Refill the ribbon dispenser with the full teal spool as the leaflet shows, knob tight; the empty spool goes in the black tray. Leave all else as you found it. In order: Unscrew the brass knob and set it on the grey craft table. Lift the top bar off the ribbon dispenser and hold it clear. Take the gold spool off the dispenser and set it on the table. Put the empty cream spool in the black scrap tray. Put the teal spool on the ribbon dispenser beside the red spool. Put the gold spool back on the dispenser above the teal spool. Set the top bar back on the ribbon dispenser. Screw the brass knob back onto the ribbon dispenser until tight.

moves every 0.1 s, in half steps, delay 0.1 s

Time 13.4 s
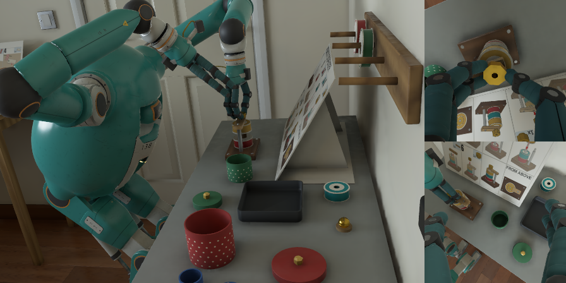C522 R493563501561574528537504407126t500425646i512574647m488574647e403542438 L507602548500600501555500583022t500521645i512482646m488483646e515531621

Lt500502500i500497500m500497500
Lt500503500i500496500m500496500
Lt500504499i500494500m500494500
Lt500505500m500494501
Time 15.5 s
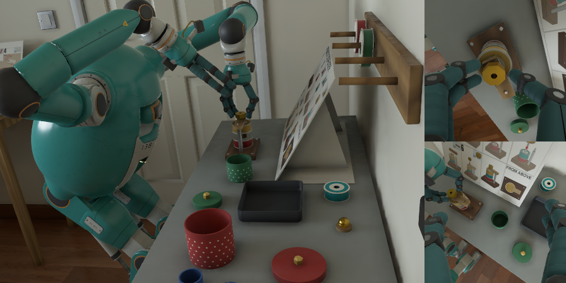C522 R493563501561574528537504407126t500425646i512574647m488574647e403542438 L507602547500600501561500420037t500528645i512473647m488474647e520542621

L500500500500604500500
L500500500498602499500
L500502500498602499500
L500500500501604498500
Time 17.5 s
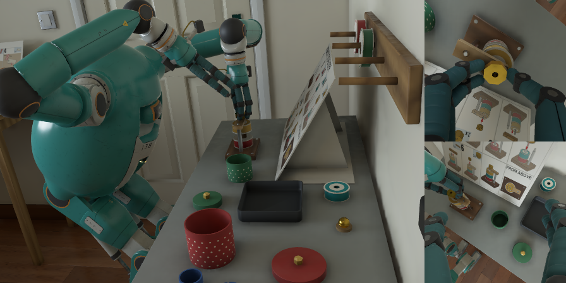C522 R493563501561574528537504407126t500425646i512574647m488574647e403542438 L507602548500600500480500598027t500522646i512479647m488479647e523556620

L500500500500502500500t500494498i500504499m500503499
L500500500500496500500t500485494i500510496m500508497
L500500500500474500500t500477490i500516493m500513494
L501498498500446500500t500477490i500517493m500514494
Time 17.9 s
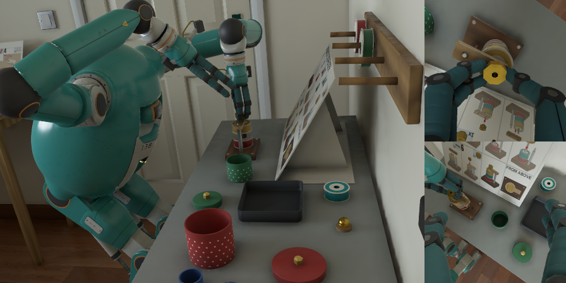C522 R493563501561574528537504407126t500425646i512574647m488574647e403542438 L507602548500600501473500596021t500520645i512481646m488483645e523556620

L501498498499420502500t500477490i500518493m500514495e498482503
L501498498499404502500
L501498498500396500500
L501498498500394500500
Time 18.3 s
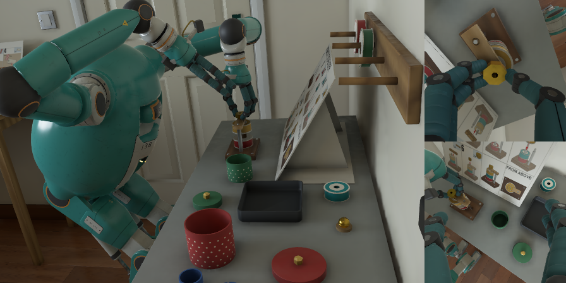C522 R493563501561574528537504407126t500425646i512574647m488574647e403542438 L507602548500600501419500559021t500520645i512481646m488484645e522553620

L502498497500394500500
L502498497500392500500
L504498498498392499500
L504498498498394499500e497482505
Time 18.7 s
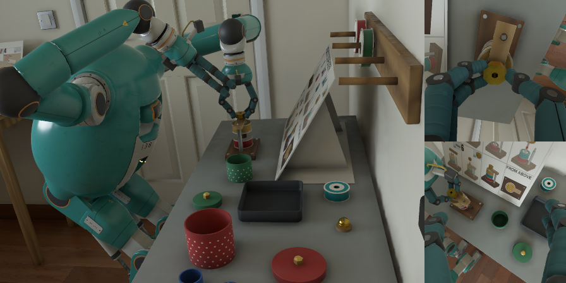C522 R493563501561574528537504407126t500425646i512574647m488574647e403542438 L507602548500600501401500484021t500520645i512481646m488484645e522551621

L504496498499394502500
L504496498499392502500
L504498498500392500500e494476501
L504498498500394500500
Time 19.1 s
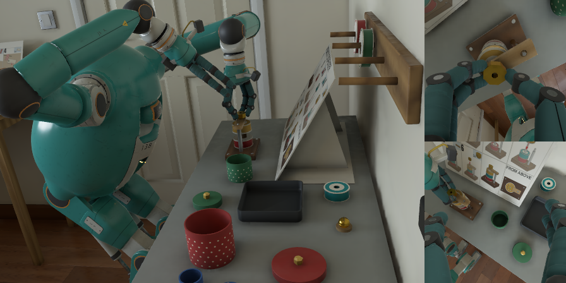C522 R493563501561574528537504407126t500425646i512574647m488574647e403542438 L506602548500600501441500419021t500520645i512481646m488483645e521547621

L506496499500394500500
L504496501500392500500
L504498501500392500500
L504496501500394500500
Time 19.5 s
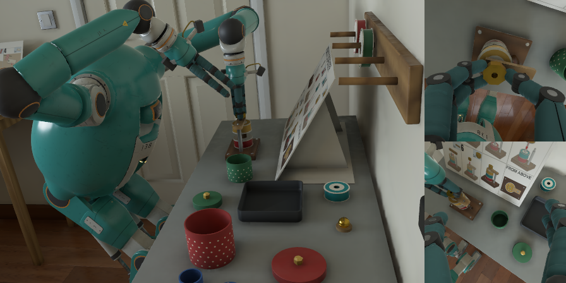C522 R493563501561574528537504407126t500425646i512574647m488574647e403542438 L507602547500600501516501401021t500520645i512481646m488483645e520544621

L504496501500394500500e493478503
L502498501500394500500
L502496501500392500500
L502496501499392502500
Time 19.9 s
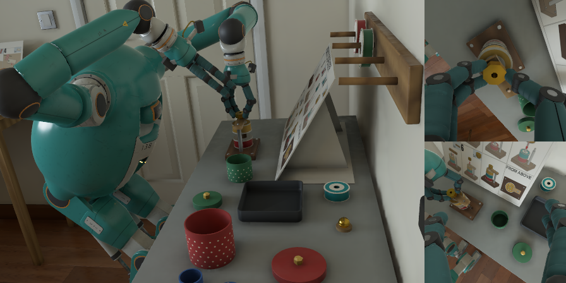C522 R493563501561574528537504407126t500425646i512574647m488574647e403542438 L507602547500600501582500442020t500520645i512481646m488483645e519540621

L502496501500394500500e492476504
L500496500500396500500
L500496500500396500500
L500496500499394502500
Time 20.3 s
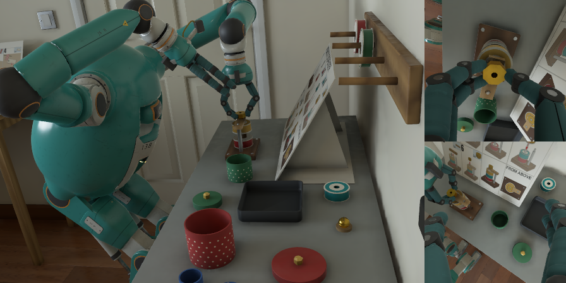C522 R493563501561574528537504407126t500425646i512574647m488574647e403542438 L507602547500600501599500517020t500520645i512481646m488483646e517536621

L498496499500394500500t500480492i500516494m500511496e490474500
L498496499500398500500t500478490i500517493m500513495
L498496499500412500500
L498496499499432502500
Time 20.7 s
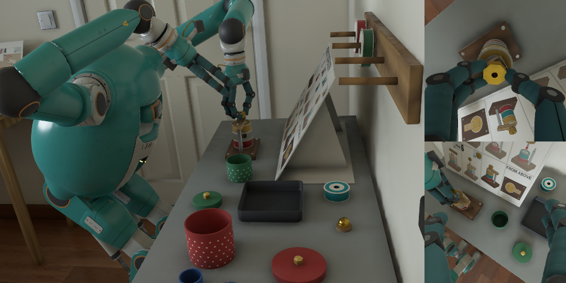C522 R493563501561574528537504407126t500425646i512574647m488574647e403542438 L507602548500600501561499579021t500520645i512481646m488483646e516532621

L498496499499462502500
L499496497500486500500
hold
hold
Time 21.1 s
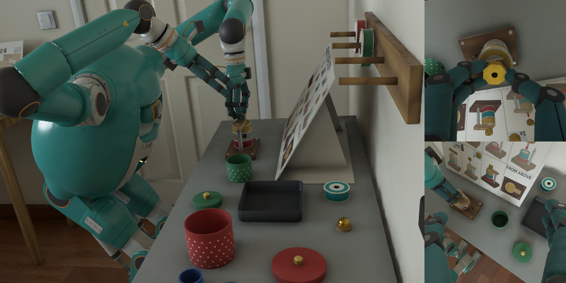C522 R493563501561574528537504407126t500425646i512574647m488574647e403542438 L507602548500600501546499589021t500520645i512481646m488483646e515531621

Lt500483494i500513496m500509497
Lt500494498i500505499m500503499
Lt500501500i500499500m500499500
L498498499t500502500i500498500m500498500
L498498499t500502500i500497500m500497500
Lt500503500i500496500m500495500
Lt500505500i500495500m500493501
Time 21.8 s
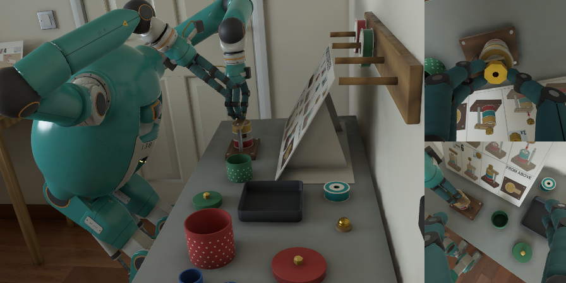C522 R493563501561574528537504407126t500425646i512574647m488574647e403542438 L507601547500600500547500588027t500524646i512478647m488481646e515531621

Li500496500m500494501
Li500497500m500495501
hold
hold
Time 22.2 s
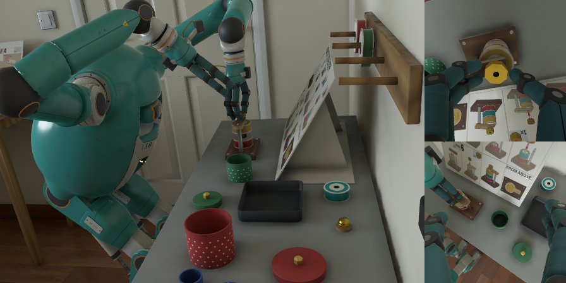C522 R493563501561574528537504407126t500425646i512574647m488574647e403542438 L507601547500600500547500588038t500528646i512473647m488474647e515531621

hold
L500500500500504500500
L500500500500526500500
L500502500500552500500
L500502500500576500500e506514502
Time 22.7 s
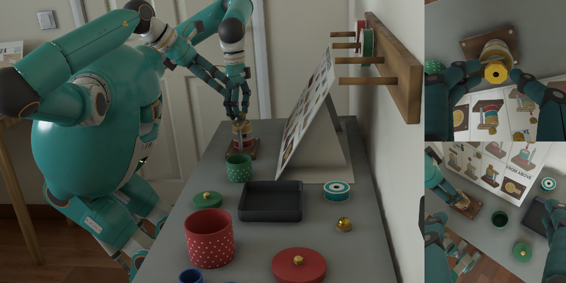C522 R493563501561574528537504407126t500425646i512574647m488574647e403542438 L507602548500600501558500581038t500529646i512473647m488473647e516532621

L500500500498594499500
L502500501499602497500
L502500501501604498500
L500500500500604500500e507518497
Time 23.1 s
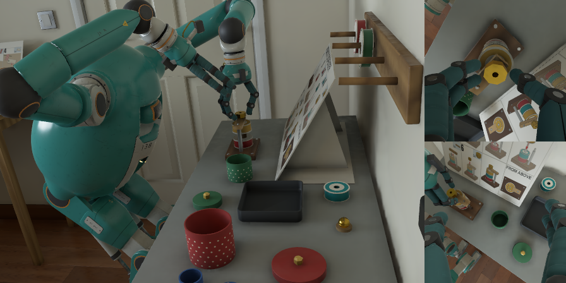C522 R493563501561574528537504407126t500425646i512574647m488574647e403542438 L507602548500600500597500524038t500529646i512473647m488473647e518536622

L500500500500602500500
L500502500501602498500
L500502500501604498500
L500500500500604500500e504514501
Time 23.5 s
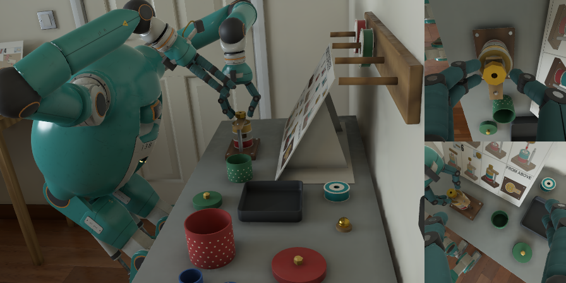C522 R493563501561574528537504407126t500425646i512574647m488574647e403542438 L507602548500600501587500450038t500529646i512473647m488473647e519541621

L500500500500604500500
L500500500498604499500
L500500500498604499500
L500500500501602498500
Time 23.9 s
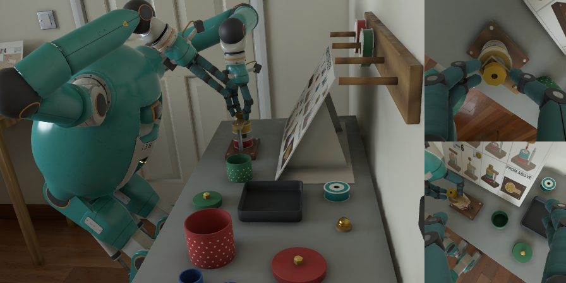C522 R493563501561574528537504407126t500425646i512574647m488574647e403542438 L507602548500600500526500404038t500529646i512473647m488473647e520544622

L500500500501602498500e502508497
L500500500500604500500
L500500500500604500500
L500502500500604500500
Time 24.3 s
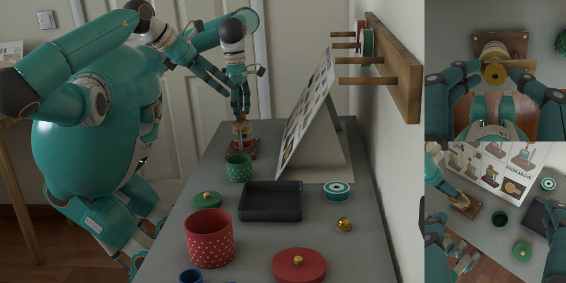C522 R493563501561574528537504407126t500425646i512574647m488574647e403542438 L507602548500600500452500413038t500529646i512473647m488473647e521547621

L500500500498602499500
L500500500499602497500e503512499
L500500500501604498500
L500500500500604500500
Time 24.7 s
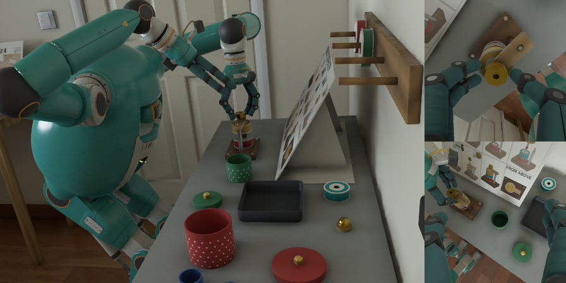C522 R493563501561574528537504407126t500425646i512574647m488574647e402541438 L507602547501600500404501471038t500529646i512473647m488473647e522551621

L500502500500604500500
L500500500501604498500e499510497
L500500500501604498500
L500498500500602500500
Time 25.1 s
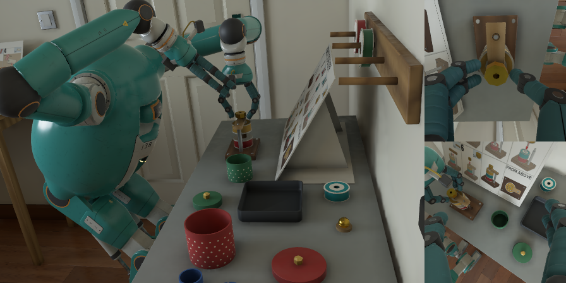C522 R493564501561574528537504407126t500425646i512574647m488574647e403542438 L507602547500600500412500547038t500529646i512473647m488473647e522554620

L500500500500600500500t500495500i500505500m500505500e502510501
L502502501500586500500t500494500
L500500500500566500500t500494500i500506500m500506500
L500500500500538500500t500494500i500506500m500506500
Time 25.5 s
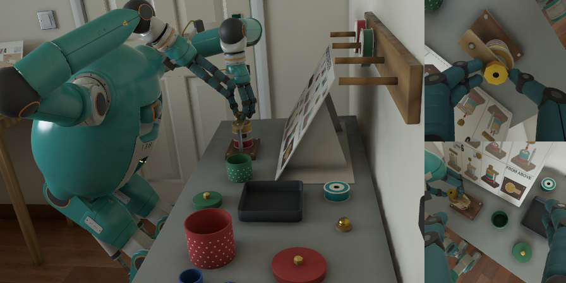C522 R493563501561574528537504407126t500425646i512574647m488574647e403542438 L507602547500600500461500592030t500524646i512477647m488477647e523556620

Lt500499500i500501500m500501500
Lt500493497i500505498m500504498
L500500500500496500500t500484494i500511496m500510496
L500500500500474500500t500477489i500517493m500516493
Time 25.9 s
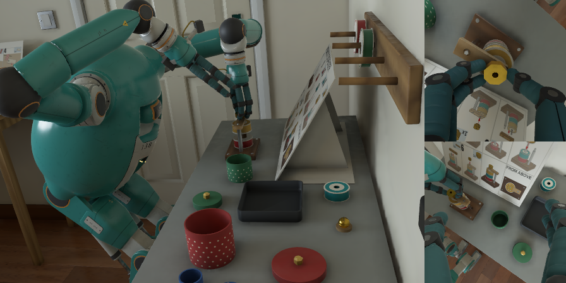C522 R493563501561574528537504407126t500425646i512574647m488574647e403542438 L507602548500600500471500596024t500522645i512480647m488482646e523556620

L501498498500448500500t500478490m500514495
L501498498500422500500t500477490i500518493m500514495e499482502
L501498498500404500500
L501498498500398500500i500517494
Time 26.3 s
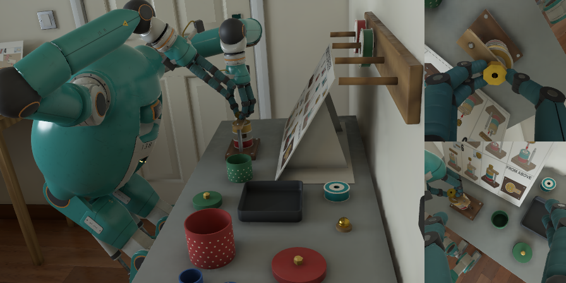C522 R493563501561574528537504407126t500425646i512574647m488574647e403542438 L507602548500600500433500574021t500520645i512481646m488484645e522554620

L502498497500396500500
L502498497500394500500
L504498498500394500500
L504498498497396501500e497482505
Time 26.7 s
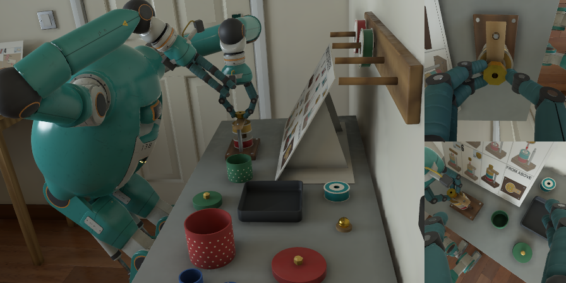C522 R493563501561574528537504407126t500425646i512574647m488574647e403542438 L507602548500600501400500506021t500520645i512481646m488484645e522552620

L504498498498396499500
L504498498500394500500
L504498498499394502500
L504498498500394500500
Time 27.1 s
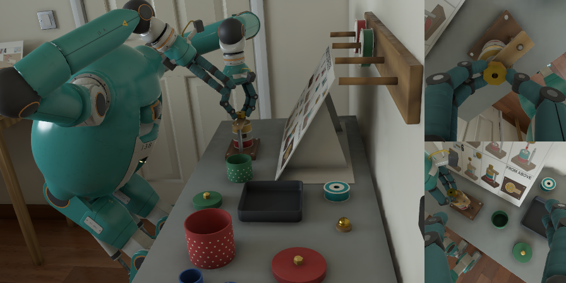C522 R493563501561574528537504407126t500425646i512574647m488574647e403542438 L506602548500600501424500435021t500520645i512481646m488484645e521549621

L504498498500394500500e494478501
L504498498500396500500
L504496501500396500500
L504498501500394500500
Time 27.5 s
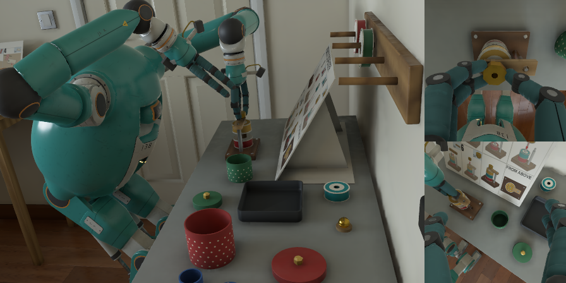C522 R493563501561574528537504407126t500425646i512574647m488574647e403542438 L507602547500600501491501400021t500520645i512481646m488483645e520545621

L504498501498394499500
L504498501498396499500e494478505
L502498501499396502500
L502498501499394502500
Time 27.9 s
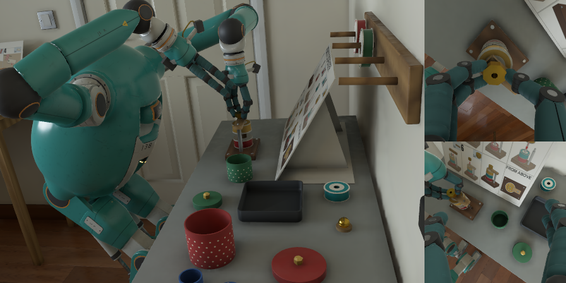C522 R493563501561574528537504407126t500425646i512574647m488574647e403542438 L507602547500600500563500423021t500520645i512481646m488483645e519541621

L502496501500394500500
L502496501500396500500t500481493i500515495m500512496e491476499
L500498500499396502500t500479491i500517494m500514495
L500498500499396502500t500478490m500515494
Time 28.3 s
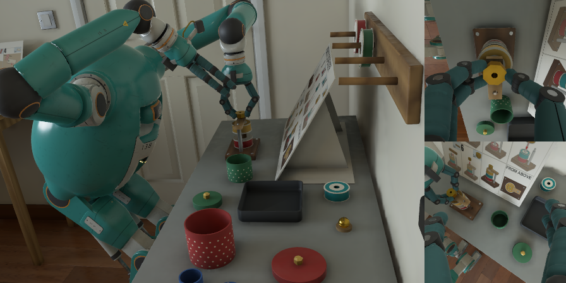C522 R493563501561574528537504407126t500425646i512574647m488574647e403542438 L507602547500600500600500490021t500520645i512481646m488483646e518537622

L500498500500396500500
L498498499500398500500t500479491m500514495e489474498
L498498499499400502500
L498498499499414502500
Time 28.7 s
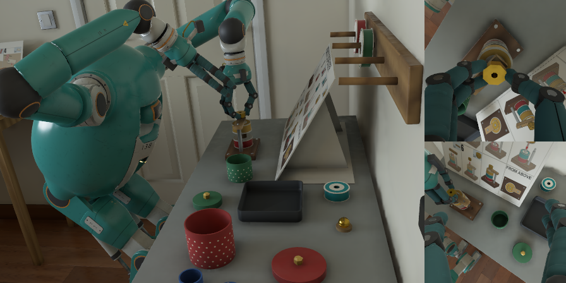C522 R493563501561574528537504407126t500425646i512574647m488574647e403542438 L507602548500600500578499562021t500520645i512481646m488483645e516532622

L498498499500434500500
L498496499500462500500
hold
L499498497
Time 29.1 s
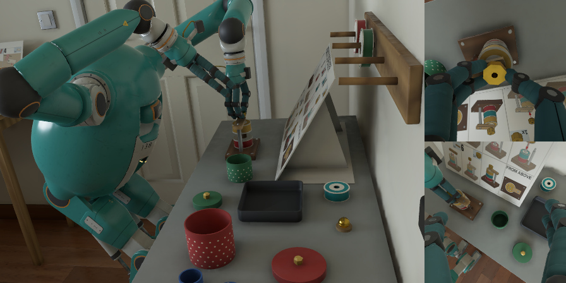C522 R493563501561574528537504407126t500425646i512574647m488574647e403542438 L507602548500600500547500588021t500520645i512481646m488483646e515531622

hold
Lt500485494i500512496m500510496
Lt500495498i500504499m500503499
Lt500501500i500499500m500499500
Lt500502500i500498500m500498500
L498498499t500502500i500496500m500496500
Lt500503500i500496500m500495500
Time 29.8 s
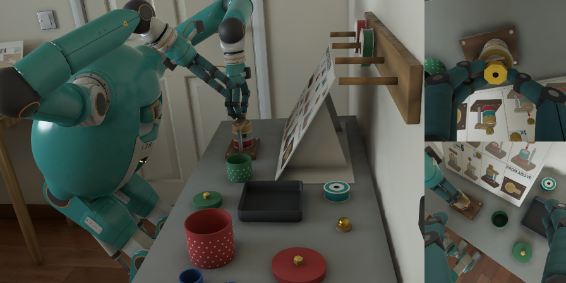C522 R493563501561574528537504407126t500425646i512574647m488574647e403542438 L507601547500600500547500588026t500523646i512479647m488482646e515531621

Lt500505500i500495500m500493501
Li500496500m500494501
Lt500502500
Lm500497500
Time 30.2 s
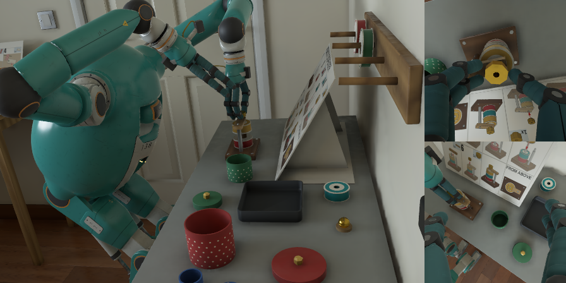C522 R493563501561574528537504407126t500425646i512574647m488574647e403542438 L507601547500600500547500588037t500528646i512474647m488475647e515531621

hold
hold
L500500500500504500500
L500500500500524500500
L500500500500550500500
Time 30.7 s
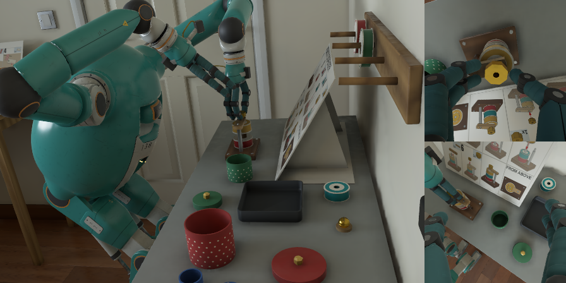C522 R493563501561574528537504407126t500425646i512574647m488574647e403542438 L507601547500600500554500584038t500528646i512473647m488473646e515531621

L502502501500578500500
L502502501501594498500e506514502
L500500500501600498500
L498500499501604498500
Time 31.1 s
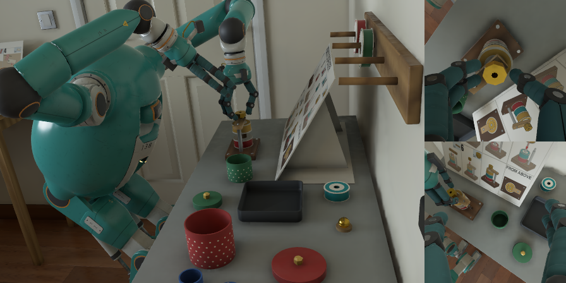C522 R493563501561574528537504407126t500425646i512574647m488574647e403542438 L507602548500600501594500534038t500528646i512473647m488473646e517535621

L500500500500604500500
L502502501500602500500
L502500501500602500500e504512501
L500500500498604499500
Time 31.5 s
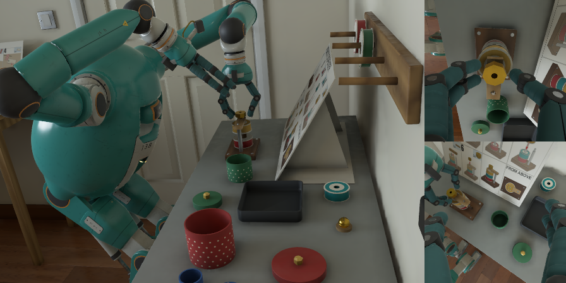C522 R493563501561574528537504407126t500425646i512574647m488574647e403542438 L507602548500600500591501459038t500528646i512473647m488473646e519539622

L500500500499604497500
L500502500501604498500
L500500500500602500500
L500500500500602500500
